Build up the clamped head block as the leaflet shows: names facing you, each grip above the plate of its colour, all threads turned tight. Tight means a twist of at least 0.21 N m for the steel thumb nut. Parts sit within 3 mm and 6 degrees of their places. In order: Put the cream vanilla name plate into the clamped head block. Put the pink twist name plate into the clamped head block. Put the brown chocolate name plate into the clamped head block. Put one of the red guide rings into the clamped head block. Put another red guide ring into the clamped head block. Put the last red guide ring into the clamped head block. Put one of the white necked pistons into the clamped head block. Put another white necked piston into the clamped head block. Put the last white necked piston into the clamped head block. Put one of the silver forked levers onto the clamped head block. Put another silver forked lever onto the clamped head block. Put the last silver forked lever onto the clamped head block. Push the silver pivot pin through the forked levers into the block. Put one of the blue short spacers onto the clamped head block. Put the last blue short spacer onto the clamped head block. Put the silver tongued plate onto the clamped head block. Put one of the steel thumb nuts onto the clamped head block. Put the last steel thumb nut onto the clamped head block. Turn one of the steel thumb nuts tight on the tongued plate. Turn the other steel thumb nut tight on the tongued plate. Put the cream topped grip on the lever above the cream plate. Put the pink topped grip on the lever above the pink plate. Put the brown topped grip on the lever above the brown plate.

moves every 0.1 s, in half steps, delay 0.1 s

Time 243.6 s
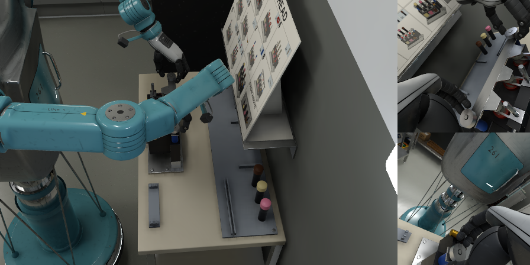C550 R485723441500600501402500518035t515522624i524572625m506572626e463663390 L481723492500600501403499525035t515478625i524428626m507428625e432649562

R502500500498388498500 L500500500500388500500e560510412
R500500500498388498500e493482545 L500500498500388500500
R500500498498408498500 L500500498502408500500
R500498500500452500500 L498500500502450500500
R500502502500486500500
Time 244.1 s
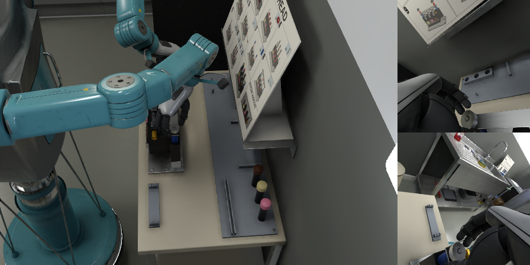C550 R485723441500600500430500429035t515522624i524572625m506572626e462660406 L482723492501600499425501434035t515478625i524428626m507428625e445652543

R500500502 L500500500
R500500500
hold
hold
hold
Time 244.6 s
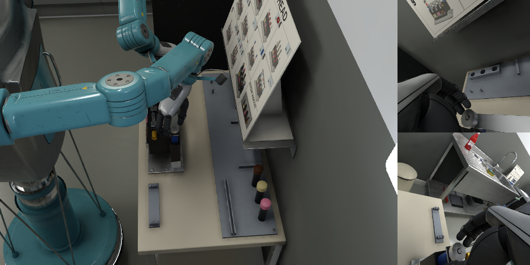C550 R485723441500600500434500425035t515522624i524572625m506572626e462660406 L481723492501600500429501429035t515478625i524428626m507428625e446653541

hold
R500502500
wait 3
Rt500505500i500495500m500494499 Lt500494500i500506500m500505500
hold
Rt500505500i500495500m500494500 Lt500494500i500506500m500505500
Rt500504500i500495500m500495500 Lt500495500i500506500m500505500
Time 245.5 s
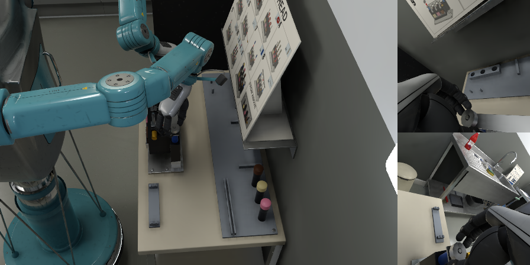C550 R485723441500600500434500425028t515525624i524569625m506568625e462660406 L481723492501600500429501430027t515474625i524432626m507432625e446653541

Rt500499500i500495500m500495500 Lt500495500i500506500m500505500
Rt500499500i500495500m500495500 Lt499500500i500501500m500503500
R500500500i500495500m501500500 Lt500492497i499505498m500503498
Rt500505499i499498499m500498499 Lt501483494i499509496m499507496
Rt501514497i499495498m500494497 Lt502475491i498513496m499511495
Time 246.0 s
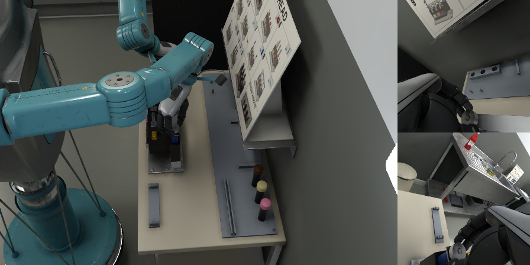C550 R485723441500600500434500425023t515525625i524563626m507564626e462660406 L481723492501600500429501430021t515471624i524436626m507435626e446652541

Rt502522494i498491497m499490496 Lt502477492
R500500502500522500500t502516496i499492498m499492497 L500498500500522500500
R500500500500566500500t501516496m499491497e502512488 L500500500500564500500
R500500500500598500500i498492497 L500500500500598500500
R500500500500610500500t501517495i498491497e506510450 L500500500500612500500e446488587
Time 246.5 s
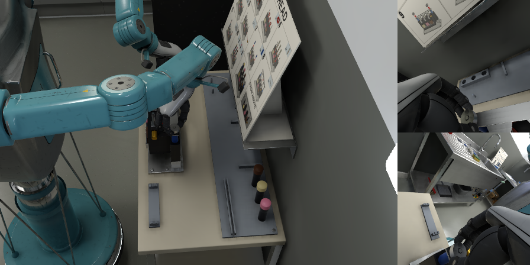C550 R485723441500600500414500449019t515528624i524562625m506563625e462661405 L482723492501600500411501454019t516470624i524437626m506436625e444652546

R500500500500612500500t501516495i498492497 L500500500500614500500
R500500500500610500500t501517495m500491496 L498500500500612500500e443490568
R500500500500600502500i499491497m500490496 L498500500500600502500
R500498500502580502500t502518495e494494422 L498500500500580502500e475472518
R500498500502564500500t502520494i498490497m500489496 L498500500498564500500
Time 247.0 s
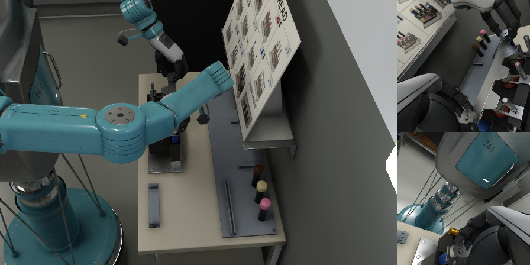C550 R485723441500600499406500535019t515528624i524562625m506563625e463663386 L481723492500600501409500542018t516470624i524437626m506436625e430649564

R500498500500556500500t502521493m500489495 L498500500500556500500
R500498500500554500500t502522493i498489497m500488495 L500498500500554500500
R500498500502554500500 L500498500500554500500e503518505
R500498500502554500500t501515495i499493497m500491496 L500498500500554500500
R500498500500554500500t502516495i498493497 L500500500500554500500
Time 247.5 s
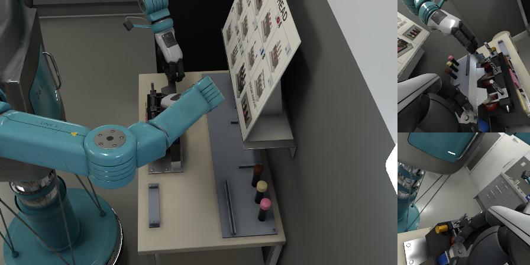C550 R485723441500600500442500582019t514528624i524561625m507563626e460662371 L481723492500600500447500585018t516470624i524437626m506436625e429645565

R500498500500556500500e485478457 L500500500500558500500
R500498498500570500500 L500498500500572500500
R500500498500584500500t502517495m499491496e476446460 L500498498500586500500e536540467
R500498498500576500500t502520494i499491498m499489496 L498498498500578500500
R500498498502554500500t503522493i498490497m499488495 L498498498500554498500
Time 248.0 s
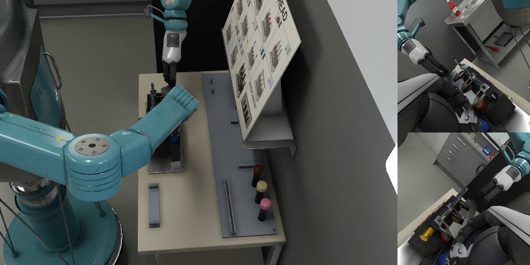C550 R485723441500600499495501600019t514528624i524562625m507563625e455654359 L482723492500600500501500600018t516470624i524437626m506436625e434658562

R500498500502538500500t503523493i498489497 L498498498500538498500
R500498500500532500500t503519494i498491497m499489495e496442524 L498498498502534500500
R500498500500532500500t502516496i499493498m499491497 L498498498502534500500t500478492
R500498500500532500500 L498498498500532498500
R498498500500532500500e493436547 L498498498500532498500
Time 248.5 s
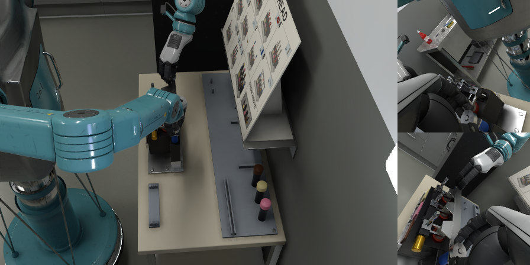C550 R486723441500600500536500593019t515528624i524562625m506563625e453639362 L482723492500600500543500590018t516470624i524437626m506436625e439662555

R496500499498536502500m500491496e497470522 L498498498502536500500e519496469
R496500499500544502500 L500498498502544500500
R498500500500550500500t503517495e508558461 L500498498502548498500
R498500500500552500500t504519494i498492497m499488495 L498498498502548498500
R498500498500556500500t504523492i498490496m499487494 L498498498502554498500
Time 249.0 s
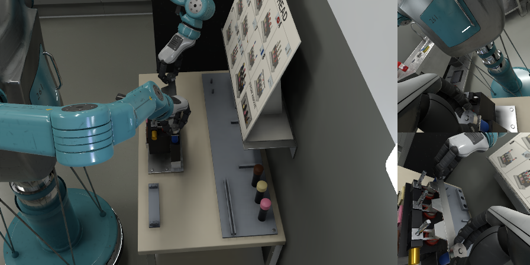C550 R486723441500600500568500573019t513529624i524562625m507564626e453636363 L482723492500600499573500568019t515470624i524438625m506436625e445663546

R498500500500576500500 L498498498502576498500e527496433
R498498500500600500500 L498498498502600498500
R500498500500612500500e530512580 L498498498502612498500e523490419
R500498500500616500500 L498498498502614498500
R498498500498616500500e523512597 L498498500502614498500
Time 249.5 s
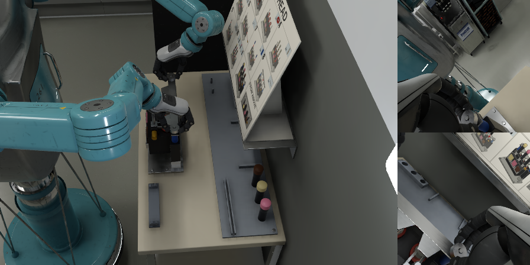C550 R486723441499600501600501501018t514529624i524561625m506563625e458643372 L482723492500600499600500493019t516471624i524438625m506437625e451662529

R498498500498608500500 L498498500502608498500
R498498500498568500500 L498498500502568498500
R496498499498526502500 L498498500502526498500
hold
hold
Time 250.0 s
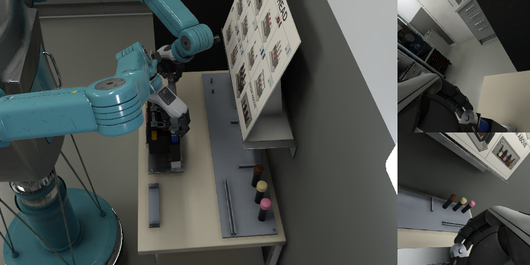C550 R486723441500600500582500442018t514529624i524561625m506563625e462647389 L482723492500600499578500437019t516471624i524438625m506437625e452660522

L498498500
hold
R496496499
hold
R496496499
hold
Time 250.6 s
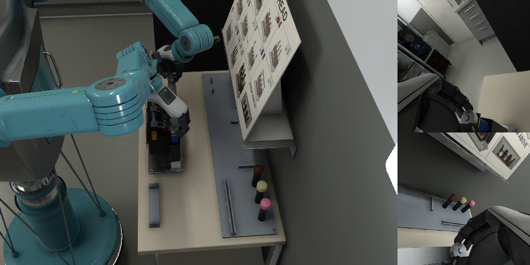C550 R486723441499600500582500443018t514529624i524562625m506563625e462647389 L482723492500600500578500437019t516471624i524438625m506437625e452660522

hold
Rt502511497i499494499m500493498 L498498500502498498500t499488497i499505498m500504498
R498496502500496500500t499500500i500499500m500499500 L498498500502496498500t500501500i500501500m500501500e500492498
R498496502500492500500t500499500i500501500m500501500 L500500500500492498500i500499500m500499500
R498498502502482500500t500498500i500501499m500501499e498492489 L500500500500482498500t500501500i500498500m500498500
R498498500502446500500i500502499m500501499 L500500500500446498500t500501500i500498500m500498500
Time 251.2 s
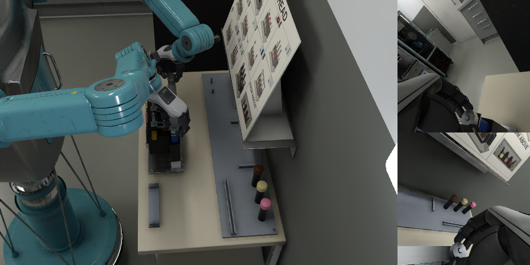C550 R485723441500600500583500445022t514528624i525564626m506565626e462647388 L481723492500600500579500439022t516473624i524437626m506436625e452659522

R500500500500410500500t500497500i500502500m500502500e485480427 L500500500500410498500t500502500i500498500m500497500e497514522
R500500498500392500500t500494500i499507500m500507500 L502500502500392498500t500506500i499492500m500494500
R498500500502388500500i499507500m500506500e473490405 L502500502500388500500t499506500i500493500e487506557
R498502500502388500500i499505500 L500502502500388500500t499503500i500495500
R500500498500394500500t501499500e470484435 L502500502500394500500
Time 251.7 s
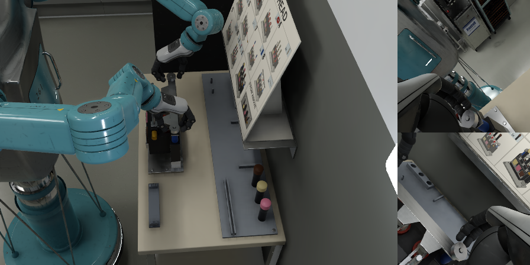C550 R485723442499600500596501529034t514522624i524571625m506572626e458643370 L482723492501600500597499522035t516479624i524428626m506429625e451662530

R500498498502418500500 L500500502498416500500
R502498500502442500500 L500498502498442500500e478494551
R502500500502454500500 L500498500498456500500
R502500498502458500500e495460521 L500500500500460500500
R500502498500460500500e496462526 L500502500500460500500
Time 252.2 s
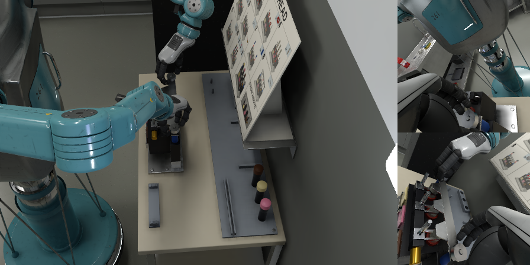C550 R485723441499600500559500581036t515522624i524572625m506572626e453638362 L482723492500600500565499576035t515478624i524428626m506429625e444662547

R504498501500460498500e500498502 L500500502498458500500
R502498500500460500500e505548470 L500500502498458500500
R500500498500458500500 L500500500500458500500
R500500498500456500500 L500500498500460500500
R500500500500456500500 L500500500498460500500
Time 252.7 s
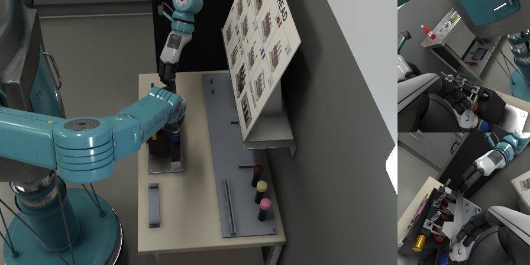C550 R485723441500600500525500597036t515522624i524572625m506572626e453642360 L482723492500600501531499595035t515478624i524428626m506429625e439661556

R500502500500448500500 L500500502500448500500e473480532
R500502500500426500500 L500500502500426500500
R500500500500414500500 L500500500500414498500e464454535
R500500502500422500500 L500500500498424500500e477440515
R500500500500436498500 L500498500498438500500
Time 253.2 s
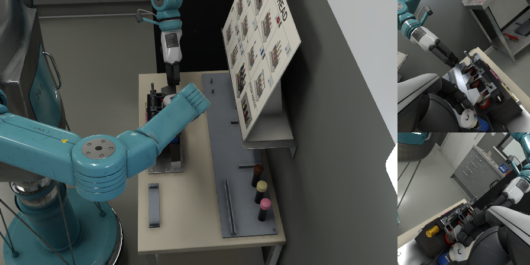C550 R485723441499600500465500594036t515522624i524572625m506572626e457658362 L482723492501600501471499596035t515478624i524428626m506429625e431655565

R500500500500444498500 L498498500498444500500e493444491
R498502500500446500500 L496500497500446500500e494470497
R500500500500444500500 L498500500500444502500e495502507
R500502500498442500500 L502500500498440500500
R502500502498440498500 L502500500498438500500
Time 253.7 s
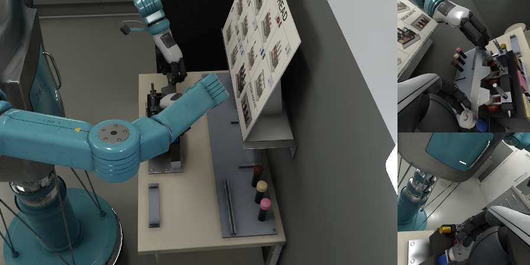C550 R485723441499600501422499563036t515522624i524572625m506572626e461663375 L481723492500600501427499568035t515478624i524428626m506429625e429645565

R500500500498432498500e511500571 L502498500500432500500
R500502500498412500500 L502498500500412500500
R502500500500396500500e501496595 L502500498500394498500e547514449
R500500500500390500500 L502500498500388498500
R500500500498390498500 L500500498500388498500e560508414
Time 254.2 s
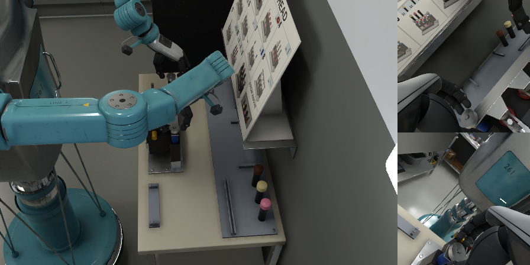C550 R485723441499600501401499490036t515522624i524572625m506572626e463664395 L482723492500600500400500497035t515478624i524428626m506429625e435650560

R500500500498388498500 L500500500500388500500
R502500500498404498500e495478530 L498500500502404500500
R500500500498448500500 L498500498502446500500
R500500500500484500500
hold
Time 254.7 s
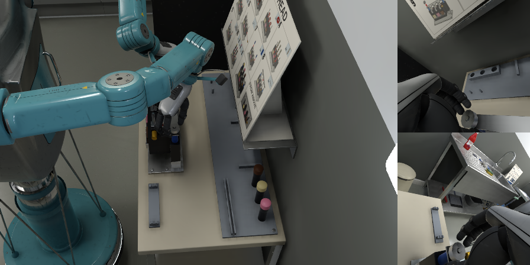C550 R485723441499600500434499425036t515522624i524572625m506572626e462660407 L482723492501600500429501429035t515478624i524428626m506429625e446653542

hold
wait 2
R502502500
R504502501
hold
hold
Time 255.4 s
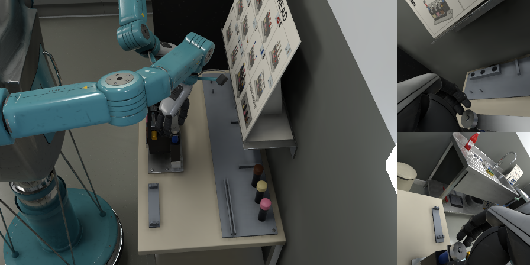C550 R486723441499600500434500425036t515522624i524572625m506572626e462660407 L482723492501600500429501429035t515478624i524428626m506429625e446653541

Rt500502500i500499500m500498500 Lt500497500i500503500m500501500
Rt500505500i500496500m500495500 Lt500494500i500506500m500504500
Rm500495500 Lt500494500i500507500
Rt500504500i500496500m500495500 Lt500495500i500507500m501504500
Rt500504500i500496500m500494500 Lt500495500i500507500m501505500
Rt500504500i500496500 Lt500501500i500507500
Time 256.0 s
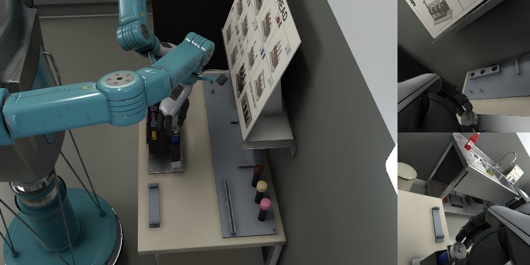C550 R486723441499600500434500425026t515527624i524568625m506567626e462660407 L482723492501600500429501430024t515473625i524435626m506433625e446653541

Rt500504500i500496500m500499499 Li500502499m500505500
Rt500501500i500499500m500498499 Lt500492498i499506498m499502499
Rt501510497i499496498m500493497 L498502500t501482495i498509497m499505498
Rt501516495i499493498m500490497 Lt502474492i498513496m499508496
R500500500500504500500 L498500500500504500500t502475492m500509496
R500500500500538500500i499493499m500491497 L500500502500538502500i497514495m500510496
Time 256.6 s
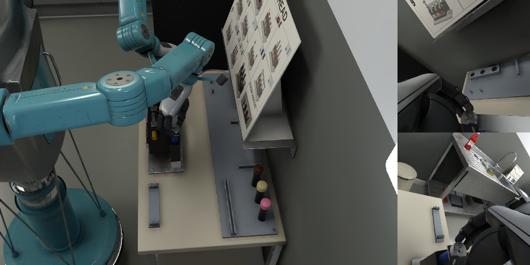C550 R486723441499600500434500425019t516530624i524565625m506564625e462660407 L482723492501600500429501430019t516470624i525437626m506436625e446653541

R500500500500582500500i499493498 L500500502500582502500e465482565
R500500500500606500500 L500500502500606500500i497514495
R500500500500612500500t502517495i498492498m500490496e508508438 L500500502500612500500e442488586
R500500500500612500500t502516495i498493498 L500500502500612500500
R500498500500608500500t502519494i498492498m500489496 L500500502500610500500e446490562
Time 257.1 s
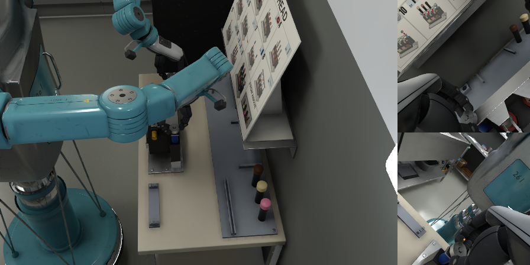C550 R486723441500600500400500496019t515530624i524564625m506564625e463663399 L482723492500600501400500502018t516470624i524438626m507436625e437650557

R500498500500592502500t502521492i498490497m499488495 L500500502500596500500e464478535
R500498500500572502500t502522492 L500500502498574500500
R500498500500558500500t502521493e491492440 L500500502498560500500e492466499
R500498502502554500500t501514496i499493498m500492497 L500500502500556500500
R500498502502554500500 L502500500500554500500e503500496
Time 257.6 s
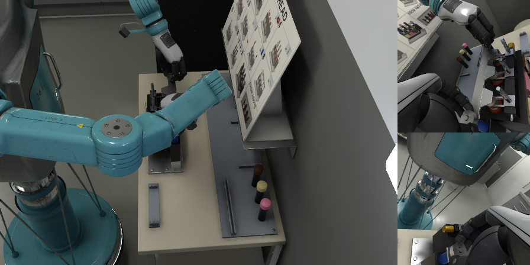C550 R486723441500600499420500560018t516530624i524564625m505563625e462663378 L481723492500600500424500565018t515470624i524438626m507436625e429645565

R500498502500554500500 L502500500500552500500
R500498502500554500500t501515495 L502500502500554500500
R500498500500554500500e483482455 L502500500500554500500
R500498500500560500500i499494498 L502500500500562500500
R502500500500576500500e477460454 L502500500500578500500
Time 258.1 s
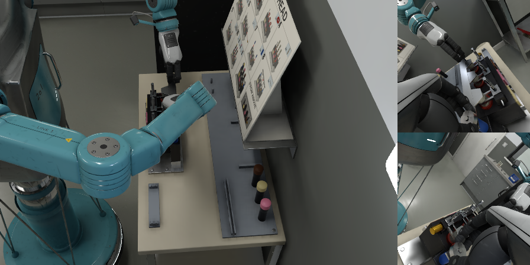C550 R486723441500600499464501593019t516530624i524564625m506563625e458660365 L481723492500600501469499595018t515470624i524438626m507436625e430651565

R502500500500586500500t501517495 L502500500500588500500
R500498502502574500500t501519494i498492498m500491497 L502500500498574500500
R500498502502554500500t501521493i498491497m500490496e491434505 L500500498500554500500
R502498502502544500500t502522492i498491497 L500500498502546498500
R502498502500544500500 L500500498500544498500
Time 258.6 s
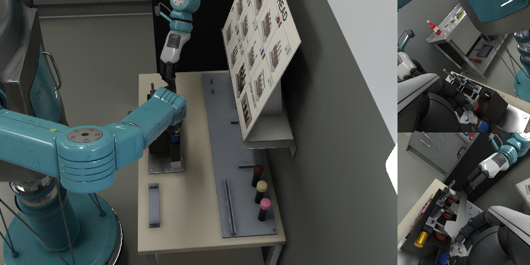C550 R486723441500600500525500597019t515530624i524564625m506563625e454647358 L481723492500600500531500595018t515471625i524438626m507436625e437661558

R500498502500544500500t502521493i498492498m500491496e495440534 L500500498500544500500
R498500502500546502500t502522492i498491497m500490495e496482510 L500500498502546500500e527504460
R500500502500550502500m500490496e503530482 L500500498502552500500
R500498502500554500500e508554477 L500498498502556500500
R502498502500558498500e511554483 L500500498502556500500
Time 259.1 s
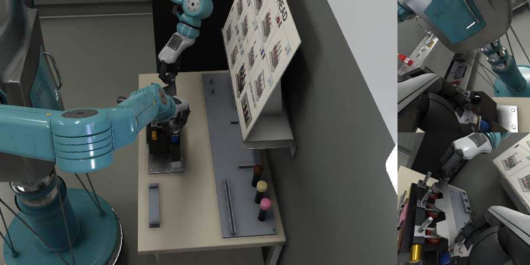C550 R485724441499600500563501578018t514530624i524563625m506563625e453638362 L482723492500600499569500573018t516471625i524438626m507436625e444662548

R502498500500572500500 L500500498502570498500
R502498500500594500500 L500500498502594498500e529496420
R502498500500610500500 L500500498502610498500
R502498500498616500500e533514596 L500500498504614499500
R502498500498616500500 L500500498504614501500
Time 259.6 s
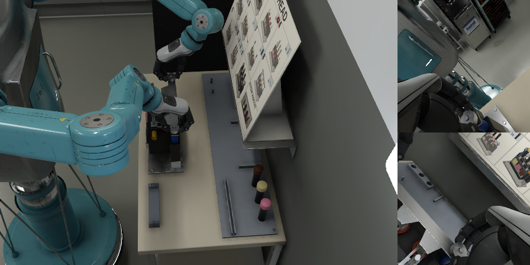C550 R485724441499600501600501509019t514530624i524564625m506563625e458648368 L482723492501600499600499502018t516471625i524438626m507437625e450662531

R502498500498616500500t504522492e520506604 L498500498502614500500e506478460
R500498500498586500500 L498498498502586500500
R500498500498540500500 L498498500502542498500t500476492i498513496
R500498500498512500500
hold
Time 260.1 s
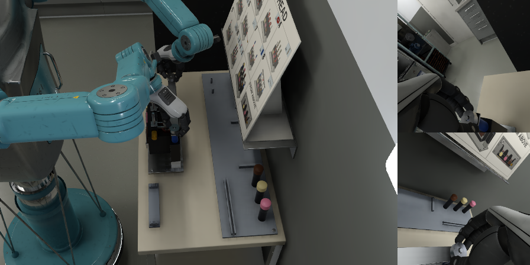C550 R486724441500600501582500443019t514530624i524563625m506563625e462650387 L482723492500600499578499437018t516471625i524438626m507437625e452659522

Rt505521493 Lt500477492i497512496
R500498500500500502500t502510497i499496499m500495498 Lt500489497i499506498m500504498
R500498500500498502500t500499500i500501500m500500501 L498500500502498500500t501500500i500499500m500499500
R500498500500494502500m500501500 L498500500502492500500t500501500i500499500
R500500500500488500500t500499500i500502500m500502500 L500502500502488498500t500501500i500498500m500498500
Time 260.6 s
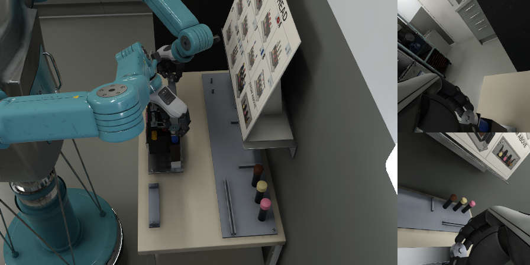C550 R486723441500600500582500443021t514528624i524565625m506564626e462650388 L482723492500600500578500438021t516473625i525437626m507436625e452659522

R500502500500462500500t500499500i500502500m500502499 L500502500500462498500t500501500i500498500m500498500
R500500498500422502500t500497500i500503500m500503500e488480435 L500500500500422500500t500502500i500496500m500497500
R500500498500398502500t500494500i500505500m500507499 L500500502500396500500t500507499i499490499m500493500
R498500498500390500500t500494500m500506500e475486405 L500500500500390500500t499505499i499492499m500495500e490510551
R498500498500388500500 L502500500500390500500t499503500i499495500
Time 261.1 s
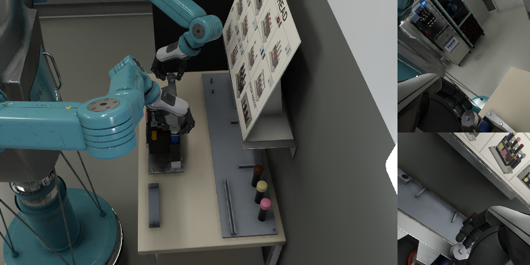C550 R486724441499600500600501500031t514524624i524569625m506570625e460647376 L481723492501600500600499494032t516477625i524430625m507430625e452662526

R498500498500388500500t501499500i500502500e468488422 L502500502500390500500m500499500e475502581
R500500498502404500500m501500500 L500500502498404500500i500501500
R500498500502428500500 L500498502498428500500
R500500500502446500500e491466505 L500500500498446500500
R502500498500452500500 L500500500498452500500e479494543
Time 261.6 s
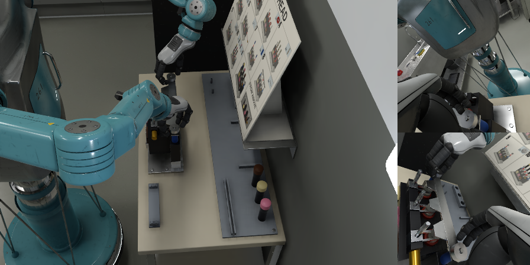C550 R485724441500600500566500575036t515521624i524572625m507572625e454643360 L482723492500600501571499570035t515479625i524428625m507428625e445663544

R504498499500454500500e498482510 L500500500498454500500
R504498501500454500500e502522488 L500500502500454500500
R502500500500452500500 L500500500500454500500
R500502500500452500500 L500500500500454500500
R498500500500452500500 L500500500498452500500
